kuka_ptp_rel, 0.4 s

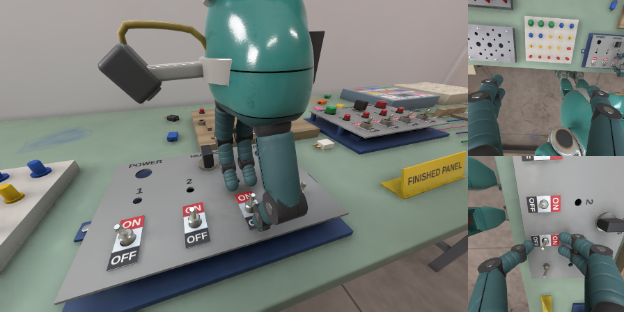R joints 88 47 -73 130 85 -91 101, 304 -80 57, 0 -4 -100, 100 1 0, 38, tips 0 -28 145, 12 28 147, -12 27 146. L joints 16 138 24 103 -37 99 -59, 306 315 391, 0 0 -100, 0 -100 0, 126, tips 0 75 145, 12 -74 147, -12 -74 147. Torso joints 471. Base. Head -18 33. Camera 193 -27 182, 80 -26 -55, -30 -95 0

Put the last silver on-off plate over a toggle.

R: PTP_REL {A1 3.88, A2 2.75, A3 4.58, A4 -2.65, A5 8.08, A6 -2.84, A7 0.61}
R: GRIP(37.1)
L: PTP_REL {A1 -0.14, A2 0.10, A3 0.04, A4 -0.07, A5 0.04, A6 -0.06, A7 -0.05}
